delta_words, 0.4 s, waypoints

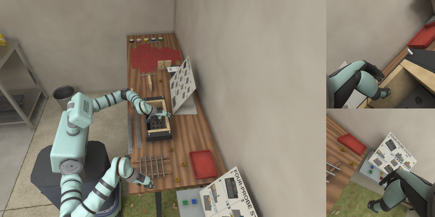R -87 975 423, 0 100 0, 98 0 -22, 31, tips 13 9 104, 13 69 105, 5 37 62. L 21 1047 906, 34 94 4, -93 34 -12, 28, tips 12 -20 104, 18 -60 106, 4 -61 106. Base. Camera 2026, 0 72 70, 100 0 0

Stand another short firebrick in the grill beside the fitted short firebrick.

R right 1 down 1 tipaway 0 open 1t500500500i500500500m500500499 L right 6 up 5 away 1 tipleft 2 open 1t500501501i500500500m500501500
